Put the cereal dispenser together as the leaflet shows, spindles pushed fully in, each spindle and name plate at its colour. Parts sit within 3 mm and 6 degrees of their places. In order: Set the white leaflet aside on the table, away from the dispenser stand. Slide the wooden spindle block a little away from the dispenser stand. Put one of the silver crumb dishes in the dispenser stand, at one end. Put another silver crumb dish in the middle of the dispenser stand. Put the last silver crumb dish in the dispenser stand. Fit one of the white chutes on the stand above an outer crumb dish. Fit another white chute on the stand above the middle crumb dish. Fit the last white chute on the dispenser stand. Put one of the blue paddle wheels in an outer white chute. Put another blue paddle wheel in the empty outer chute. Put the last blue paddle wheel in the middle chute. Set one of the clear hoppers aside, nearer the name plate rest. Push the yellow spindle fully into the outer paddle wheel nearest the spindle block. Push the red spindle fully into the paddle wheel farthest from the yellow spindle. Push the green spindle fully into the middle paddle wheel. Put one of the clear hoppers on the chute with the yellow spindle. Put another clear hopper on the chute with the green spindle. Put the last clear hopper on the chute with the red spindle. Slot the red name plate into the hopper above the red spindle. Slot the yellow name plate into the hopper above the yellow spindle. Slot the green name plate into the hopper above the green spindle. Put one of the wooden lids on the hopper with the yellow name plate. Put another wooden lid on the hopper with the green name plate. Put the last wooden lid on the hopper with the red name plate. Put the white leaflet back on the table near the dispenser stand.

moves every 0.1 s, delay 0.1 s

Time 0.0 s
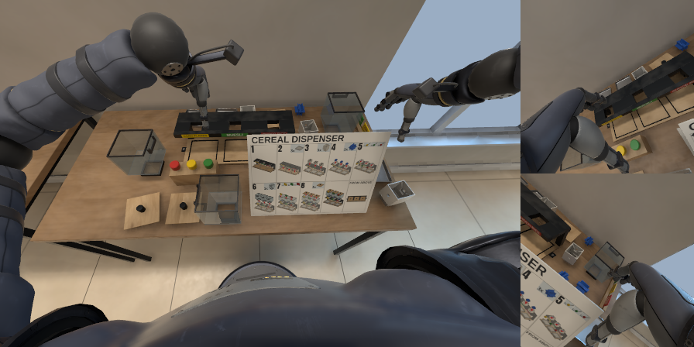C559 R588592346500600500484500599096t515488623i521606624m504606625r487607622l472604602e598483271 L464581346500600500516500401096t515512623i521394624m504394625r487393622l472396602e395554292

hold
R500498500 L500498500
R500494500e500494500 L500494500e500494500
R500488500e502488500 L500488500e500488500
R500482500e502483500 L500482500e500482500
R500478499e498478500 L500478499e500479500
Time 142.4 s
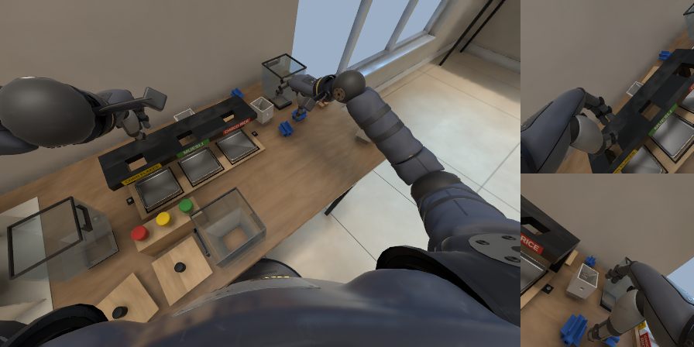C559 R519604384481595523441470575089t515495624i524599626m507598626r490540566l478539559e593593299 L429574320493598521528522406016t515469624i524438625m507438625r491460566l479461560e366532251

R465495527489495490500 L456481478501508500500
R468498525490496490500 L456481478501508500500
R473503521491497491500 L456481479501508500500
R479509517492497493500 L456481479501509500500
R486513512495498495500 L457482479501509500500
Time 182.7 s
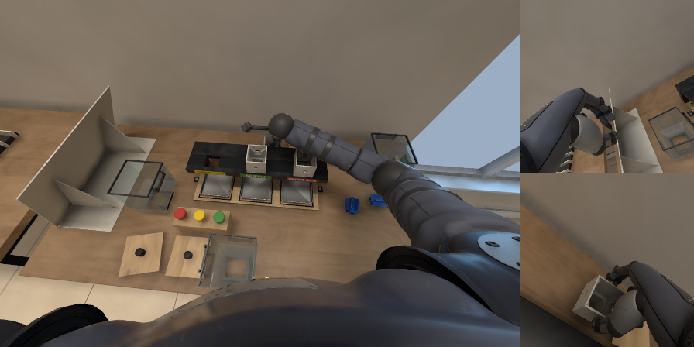C559 R511644371500600500504500600057t515512624i524583626m506583625r490540566l478539560e579598303 L384555298500597525500525403016t515469624i524438625m507438625r491460566l479461560e365557197

Rt503543488i498480497m500479495
R500499500i498479497m500479494r500500497
R500496500t503541487i498477496m499477494r500500497l501500497e502496503
R500490499
R500482499500499500500r500500497
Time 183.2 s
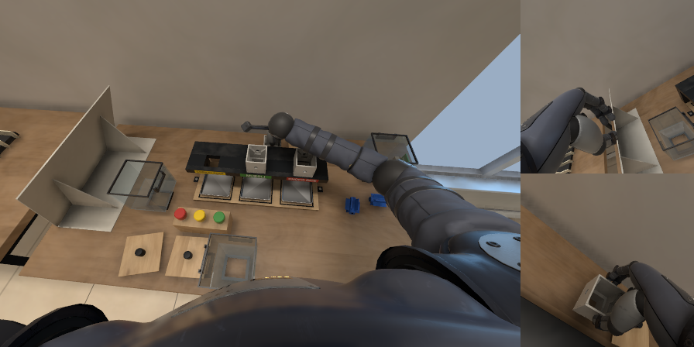C559 R511643371500600500504500600054t515515625i524583626m506583625r491540562l479539556e579597303 L384555298500597525500525403016t515469624i524438625m507438625r491460566l479461560e365557197

R498473499r500500497l500500498
R497464499500498500500
R496457498500497500500
R495453497500496500500r499501498l500501498e501481512
R493451496500494500500
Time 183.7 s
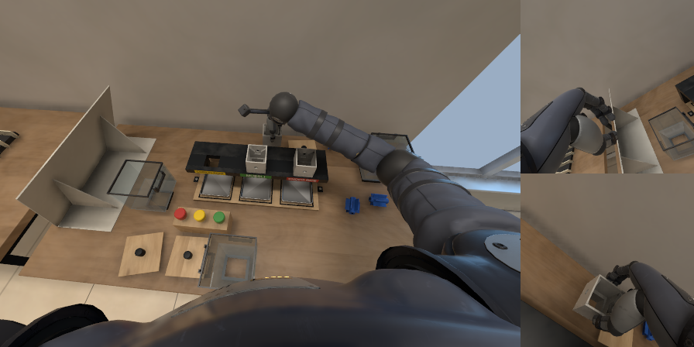C559 R509625370499600500500500600054t515514625i523583625m506583625r491540558l479539553e580592307 L384555298500597525500525403016t515469624i524438625m507438625r491460566l479461560e365557197

R489454492500490500500
R483459489499486500500
R480468488499483500500r500502499l500501499
R479476487500482500500
R479480487500482500500
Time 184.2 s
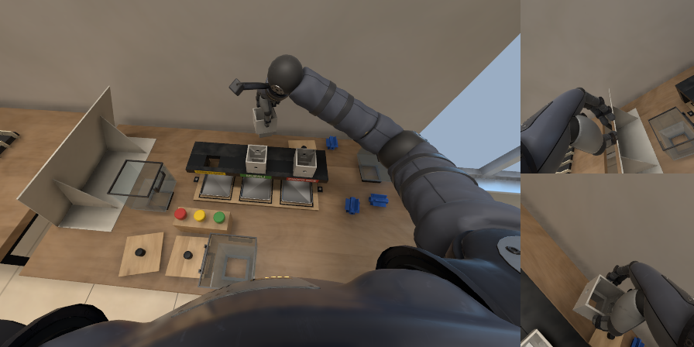C559 R501604365500600500475500597054t515514625i523583625m506583625r490541556l479541551e579583313 L384555298500597525500525403016t515469624i524438625m507438625r491460566l479461560e366557197

R479481488500483500500
R480483487500483500500
R479485487500483500500
R479488487500482501500
R479492487500482501500
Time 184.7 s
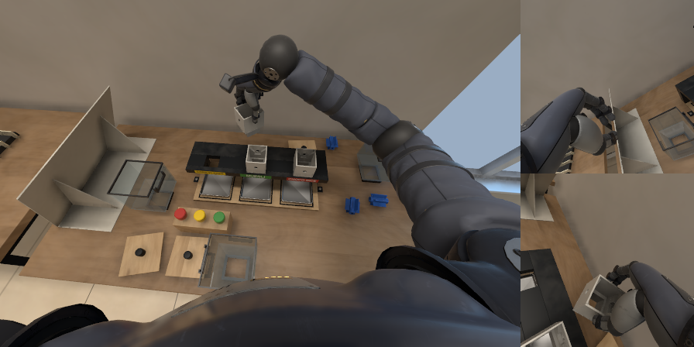C559 R488594357500600500442500581053t515514625i523583625m506583625r490542556l478541551e573579317 L384555298500597525500525403016t515469624i524438625m507438625r491460566l479461560e366557197

R480498487500483500500e493496504
R480502487500483500500
R479506488500483500500
R479509487500483500500
R480510487499483501500
